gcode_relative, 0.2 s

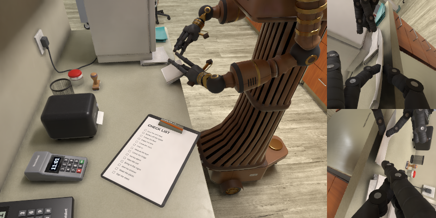R 350 -112 966, 62 54 -58, 44 37 82, 0, tips 0 25 141, 23 9 156, 0 40 158, -23 9 155. L 358 14 930, 43 -86 -26, -52 0 -85, 0, tips 0 10 146, 23 -85 143, 0 -7 148, -23 -86 142. Camera 539 932 1551, -7 -73 -69, -100 10 0

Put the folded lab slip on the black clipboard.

T1 G91 G1 X-16.9 Y-18.1 Z10.7 A0.1 B-0.4 C-0.2 S0.0
T1 M100 (thumb) 0.0 -1.7 1.9
T1 M100 (middle) 0.0 1.6 -1.1
T2 G91 G1 X2.4 Y6.2 Z28.9 A-0.3 B1.0 C0.0 S0.0
